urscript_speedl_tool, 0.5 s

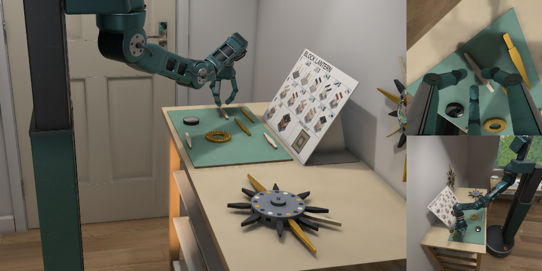R 85 685 1986, 0 100 -1, 62 0 -79, 29, tips 0 -23 153, 20 11 153, -20 11 152. Base. Camera 742, 1 39 92, 100 -2 0

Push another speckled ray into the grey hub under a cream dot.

speedl(in_tool([0.001, 0.000, 0.059, 0.00, 0.01, 0.00]), a=5)
rq_move(203)
set_thumb([0.000, 0.000, 0.000])
set_index([0.000, 0.000, 0.000])
set_middle([0.000, 0.000, 0.000])
set_base([0.000, 0.000, 0.000])
